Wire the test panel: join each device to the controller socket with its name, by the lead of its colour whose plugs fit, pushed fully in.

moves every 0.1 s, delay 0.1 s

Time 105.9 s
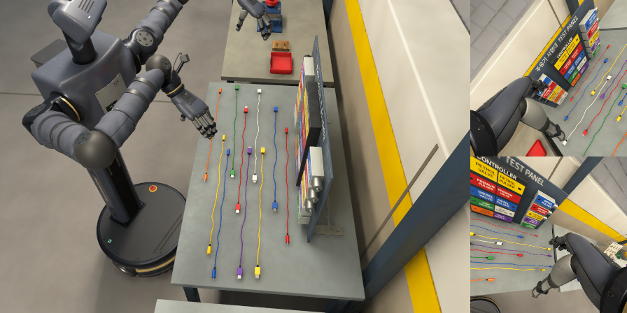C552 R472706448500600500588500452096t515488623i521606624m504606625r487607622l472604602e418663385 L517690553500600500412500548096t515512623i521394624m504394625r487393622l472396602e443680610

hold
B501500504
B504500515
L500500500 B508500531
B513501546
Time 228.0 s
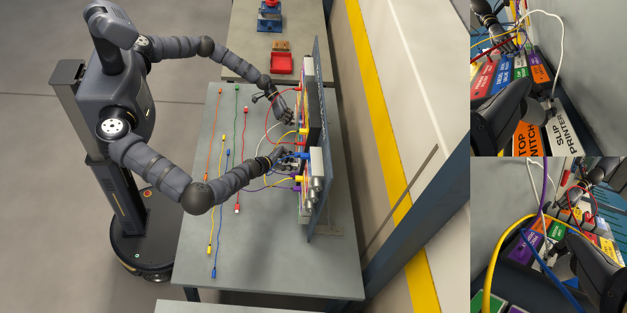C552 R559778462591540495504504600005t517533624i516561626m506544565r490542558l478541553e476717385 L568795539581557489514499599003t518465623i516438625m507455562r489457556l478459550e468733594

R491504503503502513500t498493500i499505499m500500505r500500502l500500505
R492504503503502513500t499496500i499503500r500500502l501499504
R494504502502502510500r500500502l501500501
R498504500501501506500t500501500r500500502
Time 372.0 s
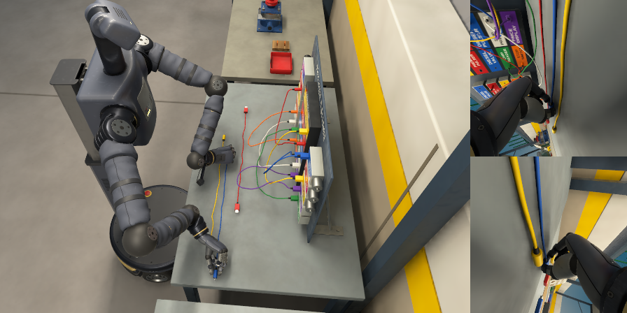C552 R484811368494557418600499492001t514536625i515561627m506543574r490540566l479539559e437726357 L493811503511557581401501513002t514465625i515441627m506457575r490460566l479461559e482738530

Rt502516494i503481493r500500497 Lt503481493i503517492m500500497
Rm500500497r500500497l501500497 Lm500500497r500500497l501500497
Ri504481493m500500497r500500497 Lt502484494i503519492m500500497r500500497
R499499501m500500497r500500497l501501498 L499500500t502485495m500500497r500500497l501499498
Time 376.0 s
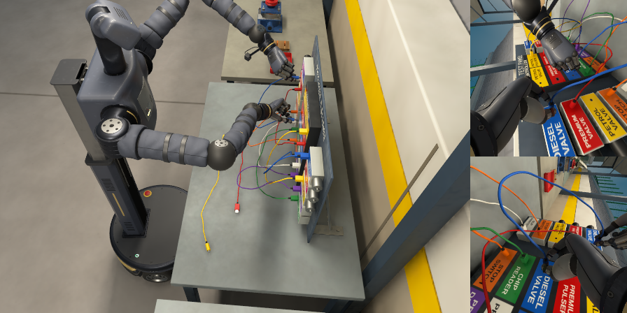C552 R558762510582557492509500600001t515536624i517559626m506545563r490543556l478542551e490708418 L560730539582557495506500600002t515464625i515440626m507455563r490457557l478459552e460667597

R503500501t502509498i500490497 L501498500500501500500e501502501
Rt502507498i501491497 Le501502501
R500500500m500500501r500500501
Rl501499501
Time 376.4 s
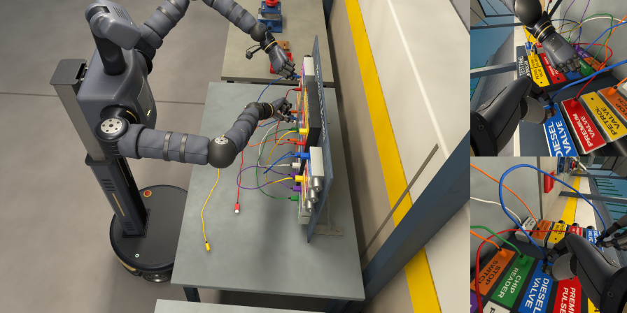C552 R559762511582557494508500600002t516535625i516559626m506545563r490543556l478542551e491708420 L561729539582557494507500600002t515464625i515440626m507455564r490457557l478459552e460668597

Rt501509497
hold
hold
hold
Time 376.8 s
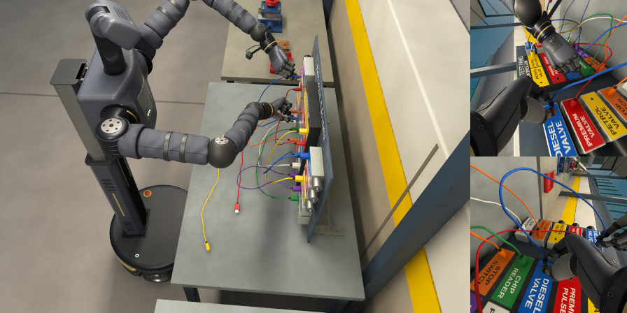C552 R559762511582557494508500600002t516535624i516559626m507545564r490543557l479541552e491708420 L561730539582557494507500600002t515464625i515440626m507455564r490457557l478459552e460668597

R501500499500499500500 L502499500
R503500498501498500500t501509497 L503499500t501491497i502510497
R504499498501498500500 L504499499e502502499
R504499499 L504499498e502503499
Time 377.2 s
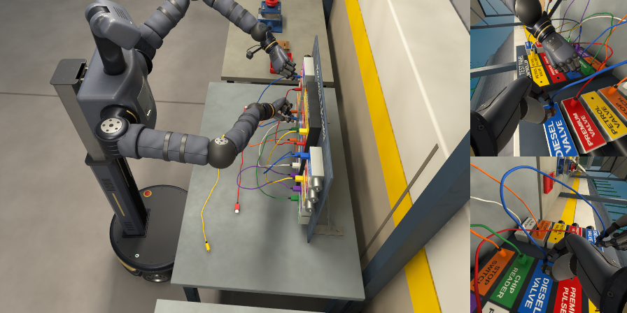C552 R560762511582557496506499600002t516535624i516560626m507545564r490543557l479541552e491708419 L562729539582557494507500600001t515464625i516440627m507455564r490457557l478459552e460668597

R503499498r500500499l500501500 L503499501500499500500r500500499e501503501
R501500498 L501499503e500503502
R501500500 L501499501e500503502
R501501502 L501500497e502503500
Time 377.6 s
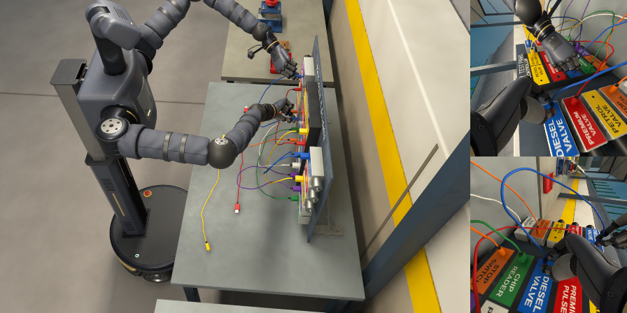C552 R561762510582557496505499600002t516535624i516560626m507545564r490543556l478542551e491708419 L563729539582557495507500600002t515464624i516440626m507455564r490457557l478459552e461670597

R501500500 L501501499e501503501
R501501498 L502501502e501504502
R502500499 L502500501e501503501
R502500501 L502500498e501502500
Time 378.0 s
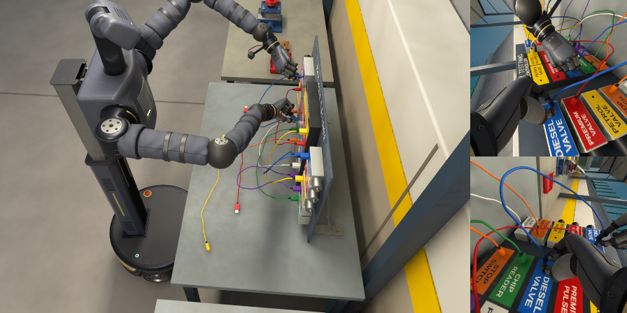C552 R561762511582557496505499600001t516536624i516560626m507545564r490543556l478542551e491708419 L563729539582557494507500600002t515464624i516441626m507455564r490457556l478459552e461671598

R503500501 L503500499t501489496i501512496m500500499l500499499e502502499
R504500499 L505500500t501490497i501510497e503502498
R505501498t499510498i501489497m500500499 L506500501t501489496i502512496e503502498
R506501497t499512497i502487496 L506501501t501487496i502513495
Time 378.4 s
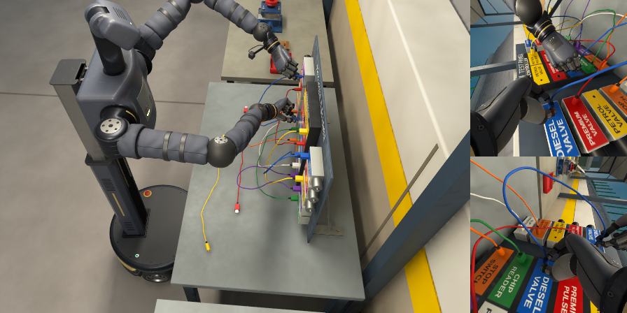C552 R561762511582557496505499600001t517536624i516560626m507545564r490543556l478542551e491708420 L564729539582557494507500600001t516464624i516441626m507455563r490457556l478458551e462672598

Rt499513496i502485495l500500499 Lt501485495i502515494
Rt499515495i503484494 Lt501484494i502517494
R505501498t499517494i503482493 Lt501482494i503518494
Rt500518493i504480492 Lt501481493i503519493
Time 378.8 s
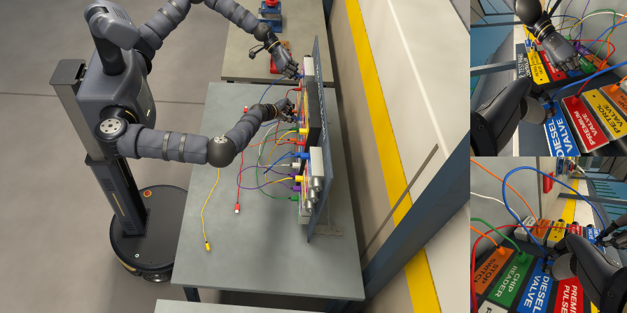C552 R562762511582557496505499600001t516536624i516559626m507545563r490543556l478542551e491707420 L564729539582557494507500600001t516464624i516441626m507455563r490457556l478458551e462672597

hold
hold
hold
hold
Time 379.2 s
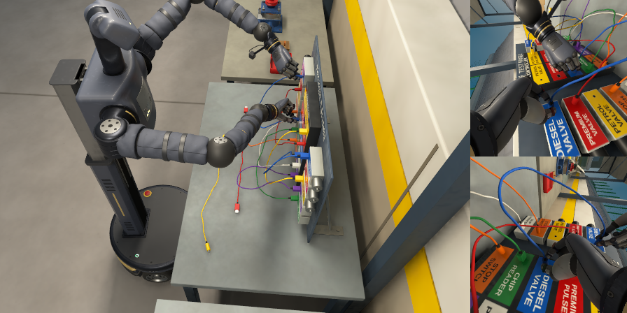C552 R562762510582557496505499600001t516536624i519559626m507545563r490543556l478542551e491707420 L564729539582557494507500600001t516464624i515441626m507455563r490457556l478458551e462672597

hold
R505501498t501522491i501477490 L506500502500501500500t501478491i504523490
R507501496499498500500t502531485i503468484l500500501 L508500503500502500500t503469485i507533483
R509501494499494500500t503532484i504467483 L509501504500505500500t503468484i505534482e505512502
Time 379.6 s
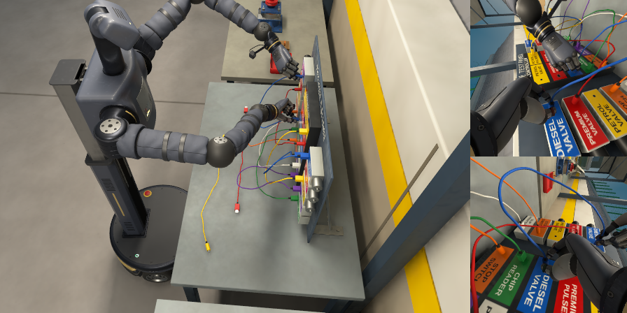C552 R562762510582557497505499600000t516537624i517559626m507545563r490543556l478542551e491707420 L565729539582557493508500600000t516463624i520441626m507455563r490457556l478458551e462672597

R511501493500492501500 L510501503500508501500t503468484e507517503
R514501494501497504500i506466482l501500500 L513500502501503504500e508508496
R515500497500504506500 L514499500501496506500e508497490
R515502498499508501500 L514501498500492501500e503499496
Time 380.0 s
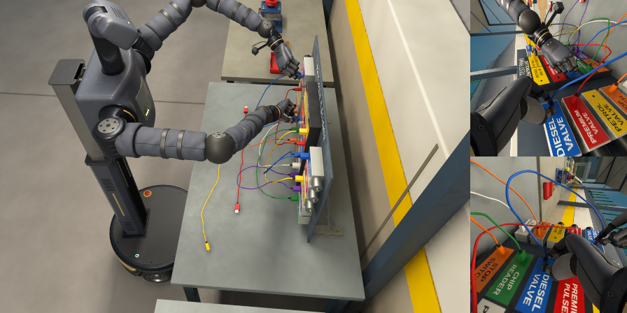C552 R563762510580560503497499600000t516538624i516559626m507545563r490543556l478542551e491703420 L565729540578561489514500599000t515463624i517441626m507455563r490457556l478458551e464676598

R514504498499508495500 L514503498500492494500
R513506494499503491500 L514505500500498490500
R512506492499497491500 L512505502500504491500
R513504493500496498500 L513503504499504497500
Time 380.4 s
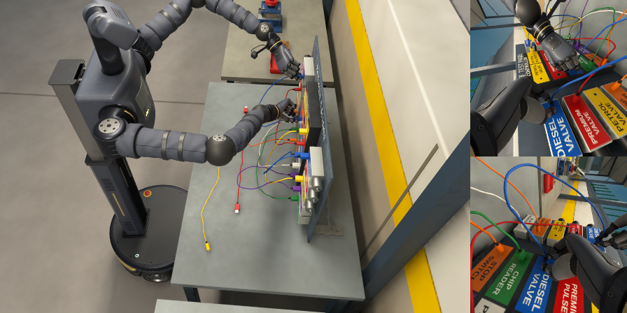C552 R564762510584555498502500600000t517538624i516560626m507545563r490543556l478542551e491707421 L566729539583555492510500600000t516463624i516441626m507455563r490457556l478458551e464677599

R515502494500499504500 L514501503500501504500
R515501494500501504500 L514500502t502470485i506535481
R515502494
hold
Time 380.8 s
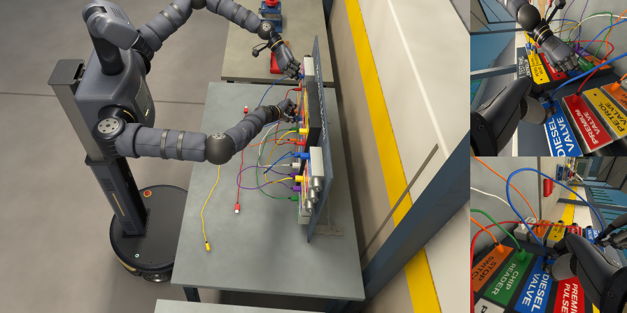C552 R564762510582557502498499600000t518538623i516560626m507545563r490543556l478542551e491705420 L566729539581558489513500599000t517462623i517440626m507455563r490457556l478458551e465679599

hold
hold
hold
hold
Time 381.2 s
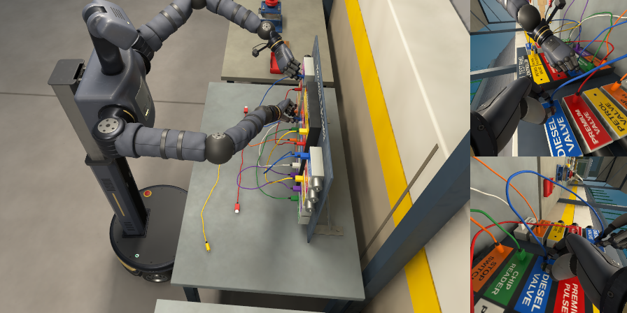C552 R564762510582557502498500600000t518538623i516560626m507545563r490543556l478542551e491705420 L566729539581558489513500599000t517462623i517440626m507455563r490457556l478458551e465679599

hold
hold
hold
hold
R507500497t501521491i504476490 L506500501t501479492i503524490
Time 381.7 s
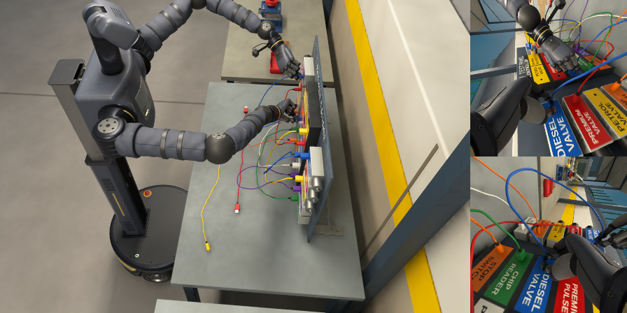C552 R564762510582557502498500600000t518538623i516560626m507545563r490543556l478542551e491705420 L566729539581558489513500599000t517462623i517440626m507455563r490457556l478458551e465679599

R501499500t500505498i501494498 L500500500t500495498i500506498
R499498500t500499500i501501500 L497500500500499500500t500501500i499499500
R496498500500501500500t501498500i501502500 L495499500t500502500i499498500
R491498501t500497500i500503500 L492498500499500499500t500503500i500497500
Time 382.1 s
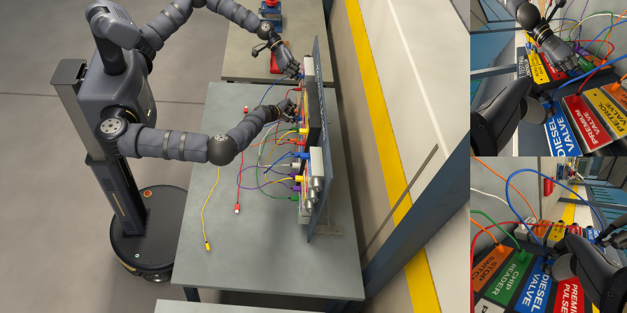C552 R564762510582557500500500600001t517536624i516561626m507545563r490543556l478542551e491705419 L566729539581557490512500599002t517464624i517439626m507455563r490457556l478458551e463678600

R485497502500502500500t500495500i500504499m500500501r500500501l500500501 L488496500497499498500t500504500i500496500m500500501r500500501l500500501
R478495502500504500500t498491500i499507499m500499505r500499502l500498503 L485494501497496497500t499510500i499493499m500500504r500501502l500502504
R472494503500507500500t498492501m500500506r500498506l500499502 L484493503497493497500t499508500m500502507r500502506l500501503
R467494500500511500500i499503500m500500506r500499504l501498505e499505496 L482495504497489497500m500502508r500501504l501502505
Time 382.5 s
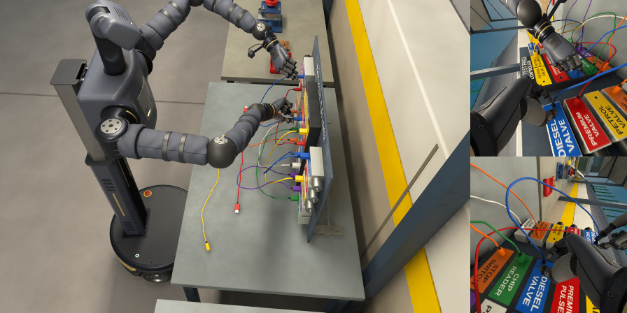C552 R558761510582557498503500600010t517531624i516566625m507544565r490542557l478541552e490706417 L561727539583555491509503600010t516470624i516434626m507455565r490458557l478459552e459677604

R466495493500514500500t499497500m500500506l500499503e499505496 L480498506497486497500i499499500m499500506l500500503
R469499484500516500500i500499500m500499504r500500502l500500503e499505495 L477504509498485498500m499499504r500500502l500500503
R472506475500516500500m500499503l500500502e498507492 L474510512499484499500l500500502
R475510469500516500500r500500502 L474512513500484499500r500500502e484495508
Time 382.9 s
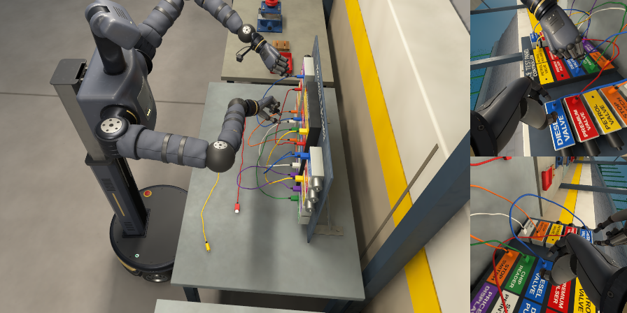C552 R544759507580558483522500598017t516525624i515570625m507544572r490541562l478540557e490708415 L553727543586551504491507599016t516475624i515430626m506457573r490459562l478460557e451673608

R478512465500516500500r500500502l501500502 L475512513500484500500t499501501m500500501r500500502e486505512
R479514464499516500500m500501501r500500502 L475516514501484501500r500500502l501500501e489514513
R479514463499517500500 L476517513501484500500e492521514
R478514462499517500500r500499501l500499501 L478522512500483500500r500501501e497527513
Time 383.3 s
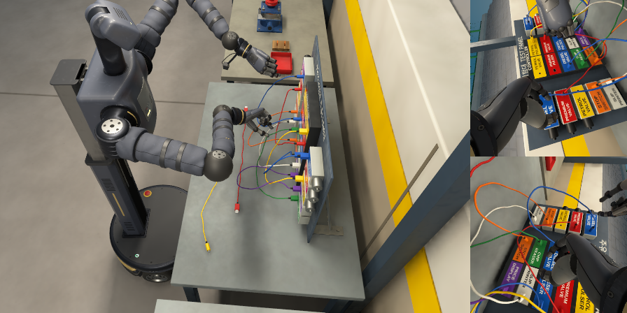C552 R534764492574557465543499590016t516525624i515569625m507543574r490541565l479540559e488712410 L542732549582551524468507594017t515476625i515430626m506457574r490459564l478460559e444674612

R478515462499517500500r500499501 L480527512500483500500r500501501l500501501e502531510
R478514462499517500500 L483531511500483501500e507532506
R479515461500517500500 L485534511500483501500e511533502
R479515462500516500500 L486536511501484501500e513532499
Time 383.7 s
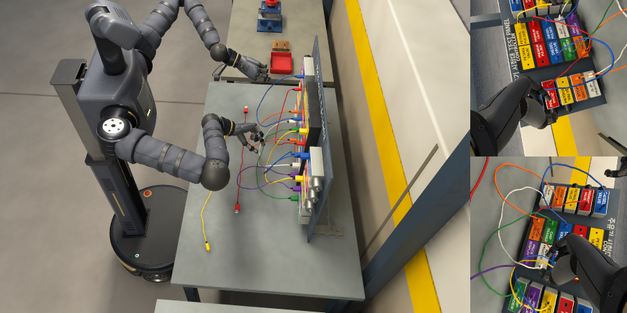C552 R524769475563557448564499577017t515525624i515569625m507544574r490540566l479539560e486718405 L533744555574552544446507584017t515476625i515430626m506457574r490460566l479461560e445687616

R479514462499517501500 L487536511501484501500e514531497
R478514462499517501500 L487536510500483501500e516531494
R479514462499517500500 L487537510500483501500e518526491
R479515462500517500500 L488536510500484501500e520520488
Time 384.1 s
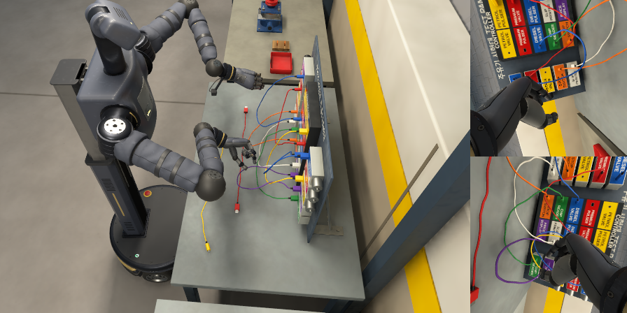C552 R514775458548558434581500559017t515525624i515569625m507544574r490540566l479539560e482724399 L526759560560553560427505568017t515476625i515430626m506457574r490460566l478461560e451700615

R480515462500516500500 L490534509500484502500
R482516466499515500500 L492530508500484502500
R484519472499514500500e503491501 L493528506500485501500
R487522475500515500500e516472515 L494527506500486501500
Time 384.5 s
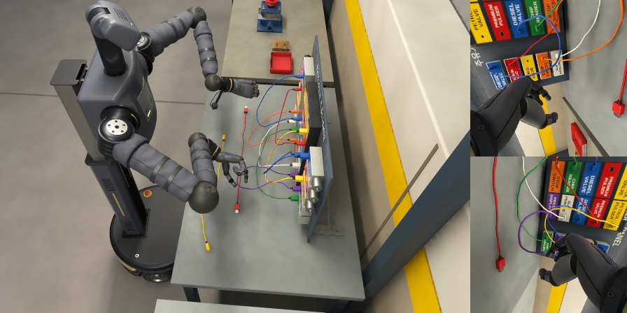C552 R505782442532557425592499539017t515525624i515569625m507544574r490540566l479539560e477730393 L521774565543554572413504549017t515476625i515430626m506457574r490460566l478461560e459709610

R490525476500516500500e516477519 L494529508499485502500
R494527483500517501500e511494520 L494530509499484502500
R500523493500517501500e510501523 L494530508499483501500
R507517503500516500500e509505525 L495528506499484501500
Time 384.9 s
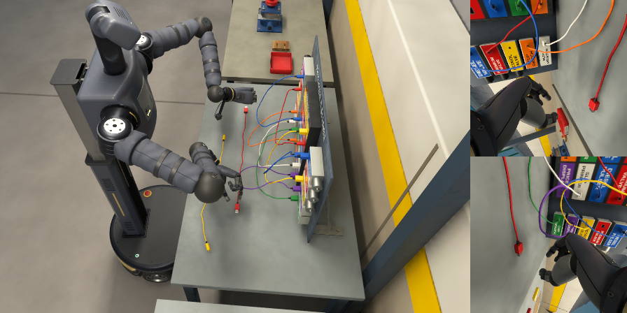C552 R500793432514557419599500517017t515525624i515569625m507544574r490540566l479539560e483723399 L518786568525555580404502528017t515476625i515430626m506457574r490460566l478461560e465717603

R511512512500514500500e508506526 L495525506499487502500
R511507515500511500500e506506523 L496519505499490502500
R509503513500507500500e505501518 L497512504499493501500
R505501507500503500500e504498512 L498507502499496500500
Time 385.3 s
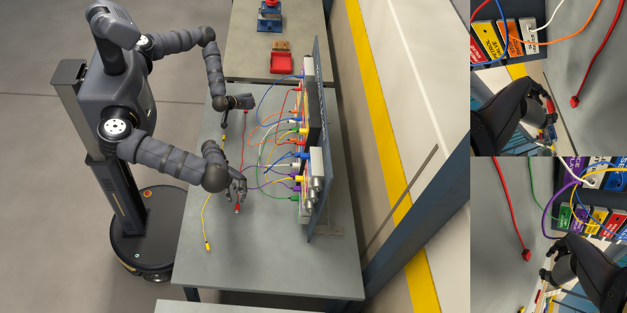C552 R503798435497557418600500496017t515525624i515569625m507544574r490540566l479539560e486725409 L515797571507557582400500508017t515476625i515430626m506457574r490460566l478461560e468724598

R503500503500501500500 L499503500500498500500
hold
hold
hold
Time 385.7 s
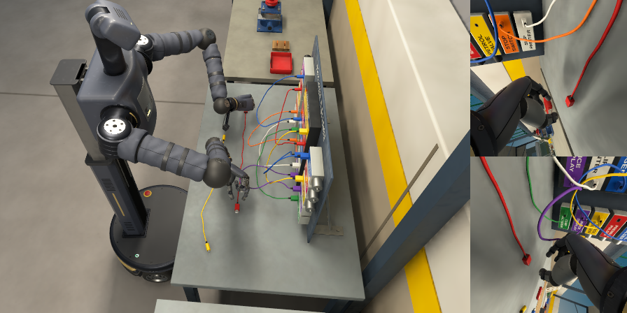C552 R504799438494557418600500493017t515525624i515569625m507544574r490540566l479539560e487725413 L514799571503557582400500504017t515476625i515430626m506457574r490460566l478461560e468726597

R500504500 L500504500
R500510499 L501509500500501500500
R500517499 L501516500500502500500
R500521499501499500500 L500521500500502500500
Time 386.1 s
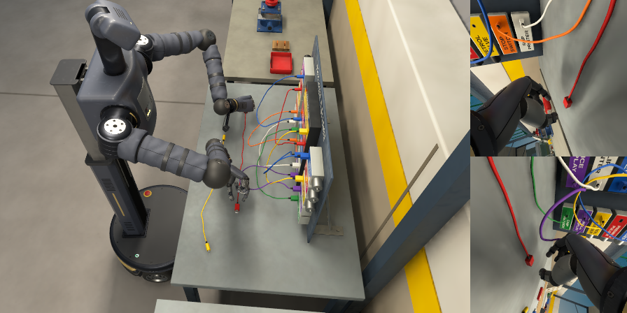C552 R504801437494557418600500493017t515525624i515569625m507544574r490540566l479539560e487726413 L515801571504557582400500505017t515476625i515430626m506457574r490460566l478461560e468727597

R500521499 L500521500
R500517499 L500517500500501500500
R500512500 L500512500
R500508500 L499508500
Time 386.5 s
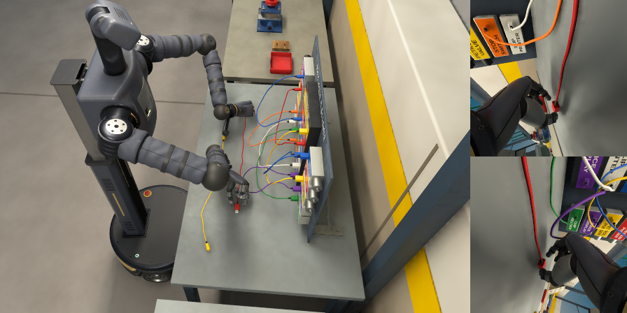C552 R505810437495558418600500494017t515525624i515569625m507544574r490540566l479539560e485731414 L515809571506557582400500507017t515476625i515430626m506457574r490460566l478461560e468731595

hold
hold
hold
Rt500504500i500495500 L500501500t500494500i500506500
L499502500
